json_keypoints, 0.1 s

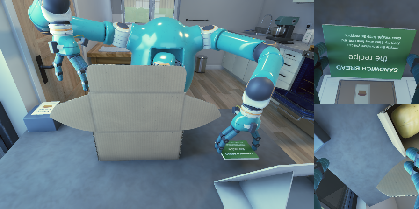R 434 -364 271, -1 0 -100, 53 85 -1, 116, tips 0 -67 145, 12 66 146, -12 66 146. L 570 206 67, 0 -2 -100, 2 100 -2, 121, tips 0 71 145, 12 -67 147, -12 -67 147. Base. Camera 988 -137 498, -86 10 -50, 9 100 4
{"right": {"points": [435.3, -363.4, 391.3, 398.6, -421.7, 271.7, 470.2, -305.8, 270.8], "thumb": [0.0, -67.0, 145.5], "index": [11.5, 66.3, 146.3], "middle": [-11.5, 66.3, 146.3]}, "left": {"points": [569.9, 207.8, 186.7, 571.3, 275.9, 65.4, 568.8, 135.3, 68.0], "thumb": [0.0, 71.1, 145.3], "index": [11.5, -66.6, 147.0], "middle": [-11.5, -66.6, 147.0]}, "base": [0.0, 0.0, 0.000]}

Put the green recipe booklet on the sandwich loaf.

{"right": {"points": [435.1, -364.0, 390.6, 398.3, -422.3, 271.0, 470.0, -306.3, 270.1], "thumb": [0.0, -67.3, 145.4], "index": [11.5, 66.3, 146.2], "middle": [-11.5, 66.4, 146.2]}, "left": {"points": [542.7, 204.2, 231.2, 543.5, 265.2, 110.1, 541.3, 139.1, 112.3], "thumb": [0.0, 62.4, 148.1], "index": [11.5, -60.7, 148.0], "middle": [-11.5, -60.8, 148.0]}, "base": [0.0, 0.1, 0.000]}
